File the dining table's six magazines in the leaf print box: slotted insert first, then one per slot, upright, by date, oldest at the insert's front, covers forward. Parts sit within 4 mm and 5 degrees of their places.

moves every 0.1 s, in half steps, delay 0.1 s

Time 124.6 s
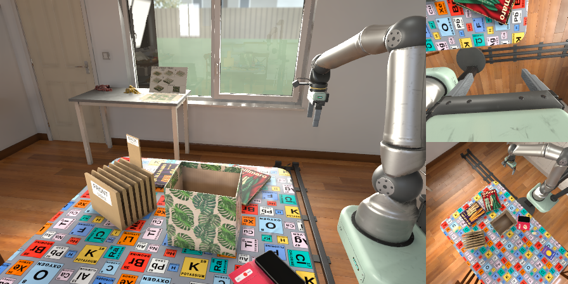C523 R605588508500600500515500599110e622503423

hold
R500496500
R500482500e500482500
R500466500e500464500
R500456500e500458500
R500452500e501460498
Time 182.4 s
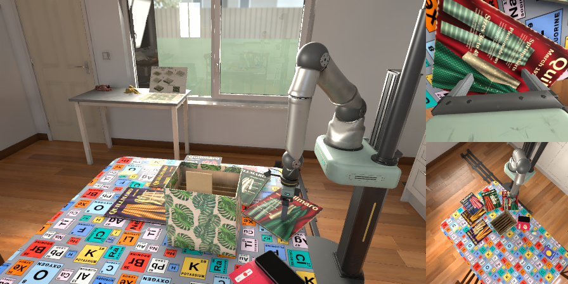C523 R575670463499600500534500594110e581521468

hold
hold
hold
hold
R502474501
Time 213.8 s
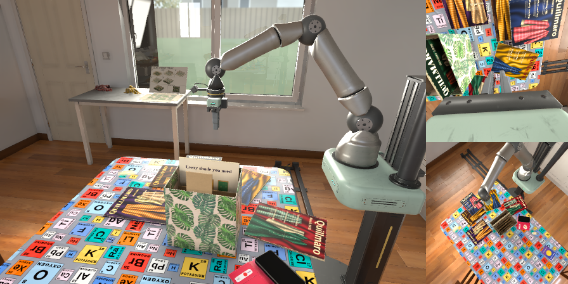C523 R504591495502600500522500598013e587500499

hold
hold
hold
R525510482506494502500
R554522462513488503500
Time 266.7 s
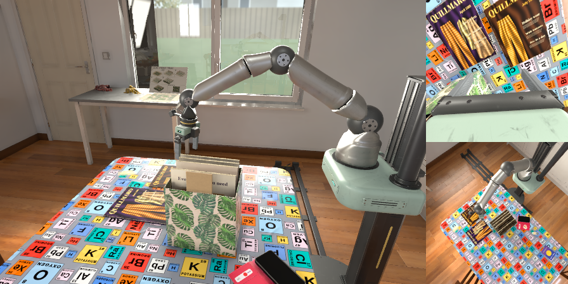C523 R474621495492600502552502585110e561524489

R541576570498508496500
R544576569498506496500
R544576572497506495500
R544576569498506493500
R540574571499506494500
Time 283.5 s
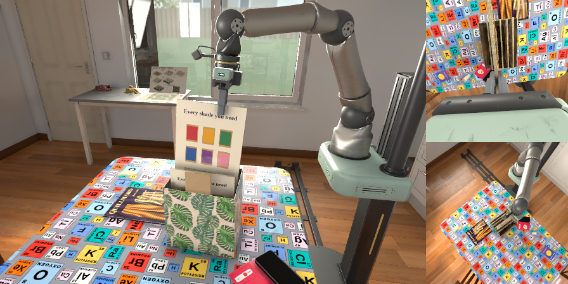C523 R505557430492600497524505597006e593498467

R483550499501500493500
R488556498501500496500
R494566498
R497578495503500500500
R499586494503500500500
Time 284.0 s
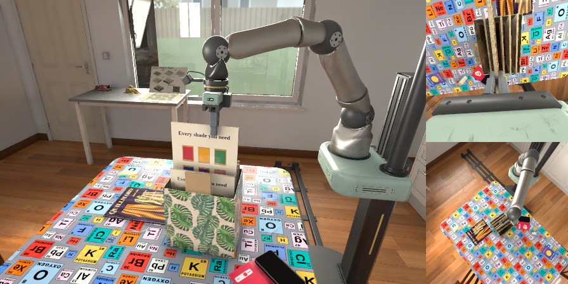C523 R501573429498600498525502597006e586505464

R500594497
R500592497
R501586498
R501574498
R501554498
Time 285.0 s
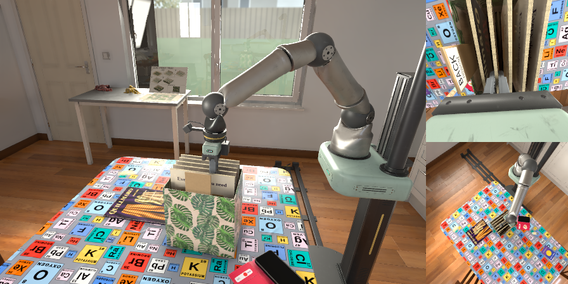C523 R501607428499600500524500597016e579513458

hold
hold
hold
R500472500
R499444502
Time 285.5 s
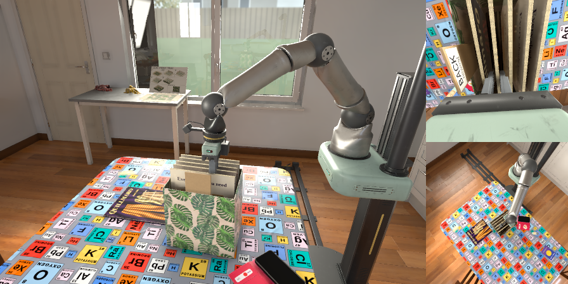C523 R501607428499600500525500597013e579513458

R491426508499500504500
R478424518501498508500
R446444538503496515500
R415470560502494523500
R402490572500490526500
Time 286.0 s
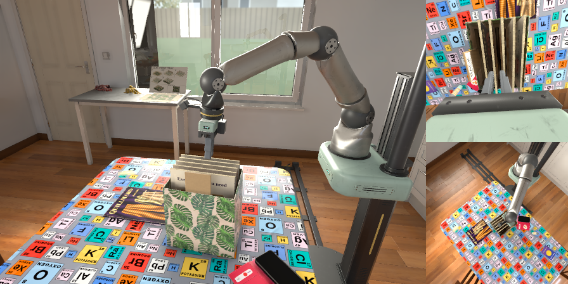C523 R494590433492600501523501597013e581509462

R405498575498488524511
R408510575495486522500
R411524574495484519540
R418538572495484519540
R423550572496482517540
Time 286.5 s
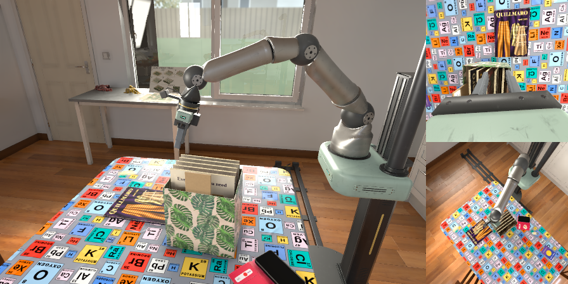C523 R468591454472596496510507599053e572515472

R430564567496482517540
R435574561496484517518
R441582553499486517500
R445592545500488516500
R448598538502488517500
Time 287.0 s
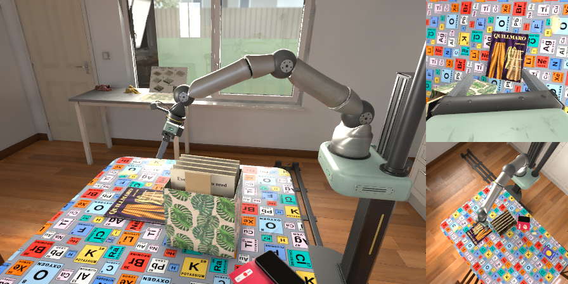C523 R449609472458590488493510599110e560529486

R453602532503488518500
R457606524502488520500
R459608518502488520500
R465608518502486520500
R472604516502482520500
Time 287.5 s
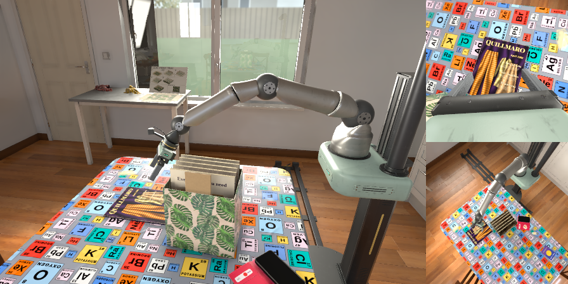C523 R436637480446582485480505598110e550551495

R480588515500482518500
R488568511500484516500
R495536506
hold
R500500497
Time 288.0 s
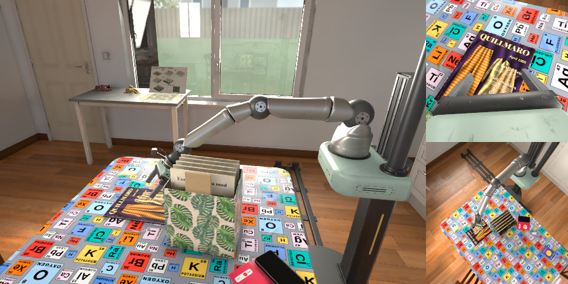C523 R431658484437575478467500594110e548572504

R501502498
hold
hold
R500528500
R500554500
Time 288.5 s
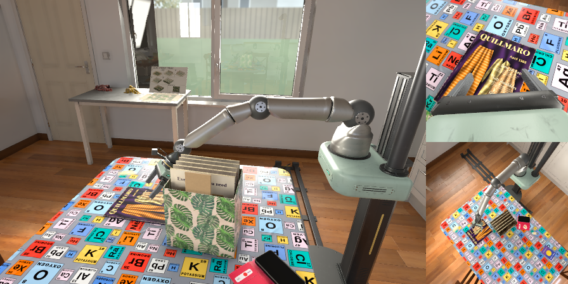C523 R431658484437574478467500594110e548572504

R501556498
R501538506
R500522531
R502514561
R512514577
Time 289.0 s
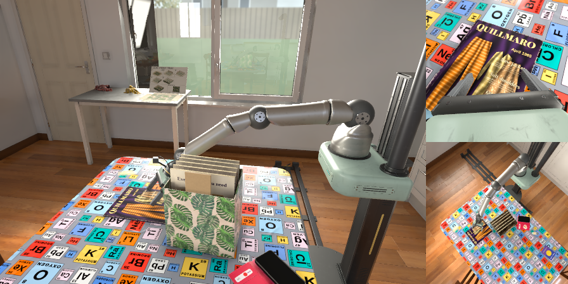C523 R431668486437574477466500594110e548583505

R526514578
R541514573
R556514561501500496500
R570514547503500490500
R579516533504498485500
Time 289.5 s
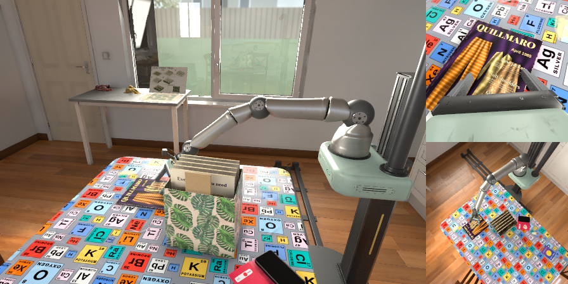C523 R439668506436574478467500594110e552575523

R586516521505498484500
R590514514505500484500
R590514504505500484500
R589514498505498484500
R589514492505498484500
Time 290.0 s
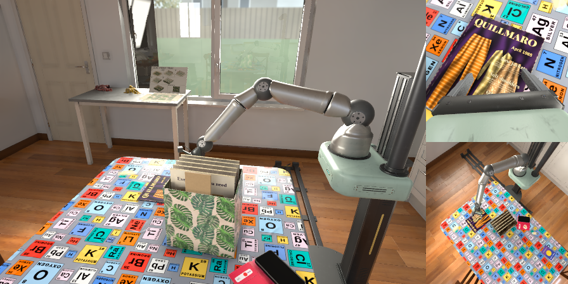C523 R460668511444581481467500594110e557557530

R589514490505498484500
R589514485505498484500
R591514484505498484500
R589514482505498484500
R586514480504498485500
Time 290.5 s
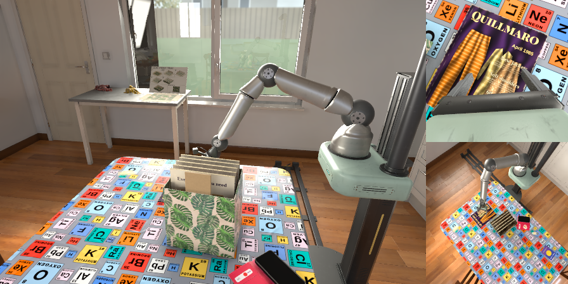C523 R483668508454587484467500594110e560543528

R582514479504498485500
R572514481504500485500
R546514488
hold
R510512498501498496500
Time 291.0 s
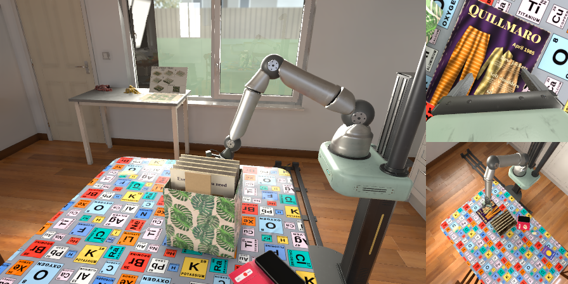C523 R500669504462592487467500594110e562534522

hold
R508508499
R507486498
R508458499500502497500
R513440497499512494500
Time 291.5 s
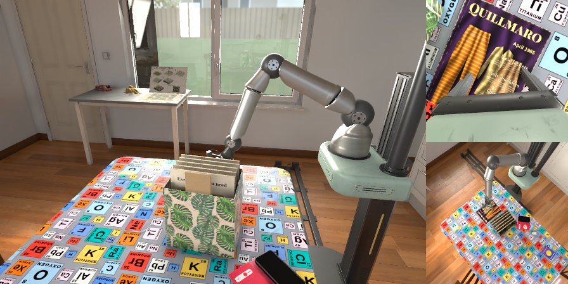C523 R501668503464592487466500594110e562533522

R523446498498524490500
R531466494497534487500
R539486493497542482500
R543500491495546481500
R543506491497546482500
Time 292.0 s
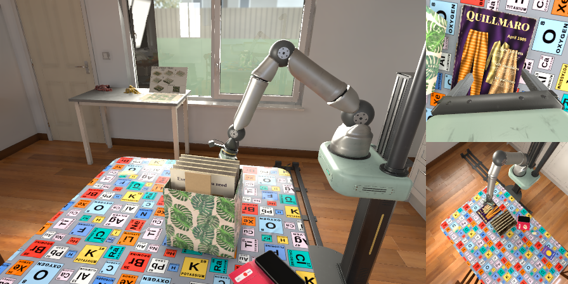C523 R508656502471595493492505600110e567520509

R545506493498544480500
R544504487498544480500
R544502487497544482500e503496430
R544500487497544482500e503498436
R541502487498540483500
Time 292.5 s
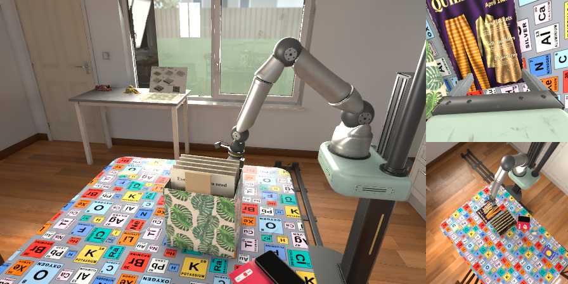C523 R521657499486599499536506593110e567517490

R537506489499536486500
R529508490499528489500
R521508494498520490500
R511506496499510494500
hold
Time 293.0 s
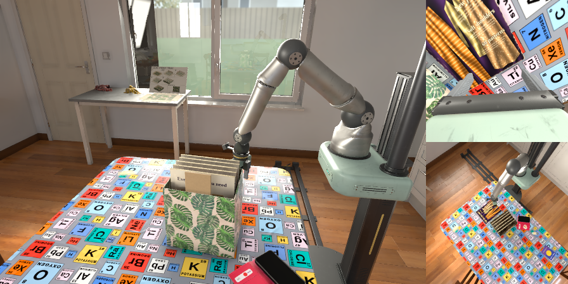C523 R530659496499600499564501577110e567519480

R500500500500500500500
hold
R500506500
R503530500
R502554501
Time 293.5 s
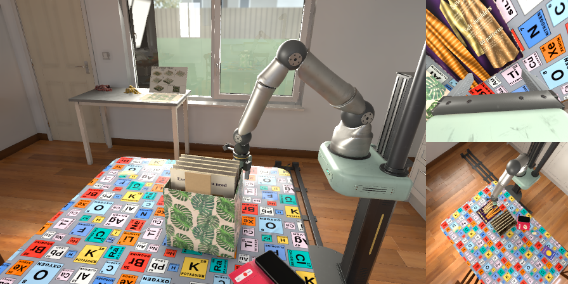C523 R530659496499600499565501576110e566519480

R502554501
R506538502
R526520519500494500500
R546506535500490500500
R558506550501486498500
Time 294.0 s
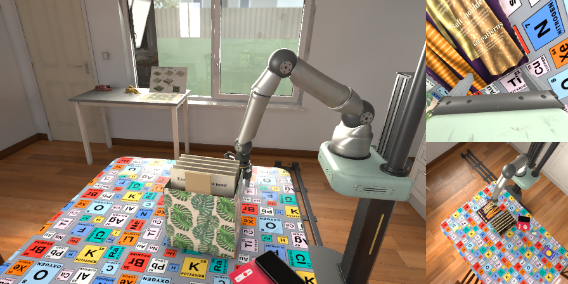C523 R533670498499600499563502577110e561526486

R559506554501482498500
R560506557501478498500
R560506559503476497500
R556504561503472497500
R551504565503468497500
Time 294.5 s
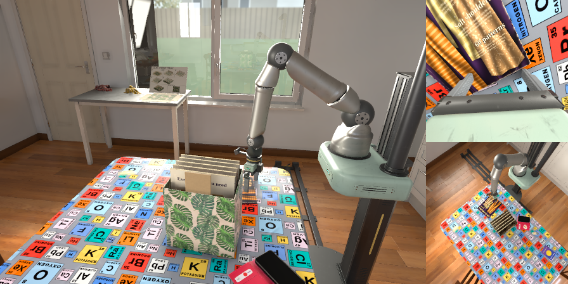C523 R548670512498600498548503587110e565522508

R544506569504466498500
R541506570504462498500
R536506573504456498500
R529506572504454498500
R520504570504452498500
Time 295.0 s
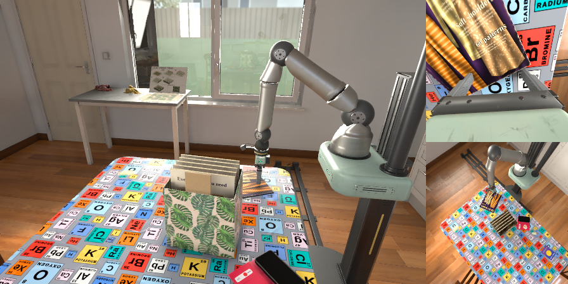C523 R559670530499600498515503599110e572522528

R512504567504452498500
R508506560504452501500
R501506555504452501500
R497504552504452501500
R492504545504452501500
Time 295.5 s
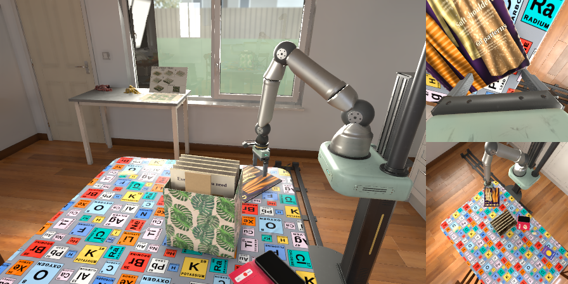C523 R562670545500600497475503597110e578523540

R490506538504452501500
R485506534504450501500
R482506529503450503500
R481506523503452503500
R480506518503452503500
